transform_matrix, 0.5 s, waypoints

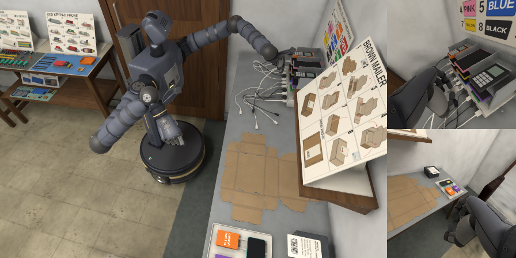R 419 -399 1040, 24 24 -94, 71 -70 0, 13, tips 17 28 106, 17 67 108, 6 43 74, -10 40 66, -22 39 60. L 658 286 983, 36 10 -93, 11 -99 -6, 2, tips 18 -34 106, 18 -57 109, 7 -46 63, -10 -43 55, -22 -42 51. Base. Camera 768 -862 1804, -34 54 -77, 88 46 -6
right matrix: 0.662 0.711 0.238 0.419 0.668 -0.703 0.243 -0.399 0.340 -0.002 -0.941 1.040; gripper: 0.013; thumb: 0.017 0.028 0.106; index: 0.017 0.067 0.108; middle: 0.006 0.043 0.074; ring: -0.010 0.040 0.066; little: -0.022 0.039 0.060
left matrix: 0.927 0.112 0.358 0.658 0.082 -0.992 0.096 0.286 0.366 -0.060 -0.929 0.983; gripper: 0.002; thumb: 0.018 -0.034 0.106; index: 0.018 -0.057 0.109; middle: 0.007 -0.046 0.063; ring: -0.010 -0.043 0.055; little: -0.022 -0.042 0.051
base: 0.000 0.000 0.000

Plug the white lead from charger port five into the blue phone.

right matrix: 0.662 0.711 0.237 0.419 0.668 -0.703 0.242 -0.399 0.339 -0.002 -0.941 1.040; thumb: 0.017 0.027 0.106; index: 0.017 0.068 0.107; little: -0.021 0.039 0.060
left matrix: 0.906 0.294 0.304 0.632 0.253 -0.953 0.166 0.359 0.339 -0.074 -0.938 0.908; gripper: 0.000; thumb: 0.019 -0.043 0.101; index: 0.020 -0.047 0.103; middle: 0.007 -0.046 0.062; little: -0.022 -0.042 0.050
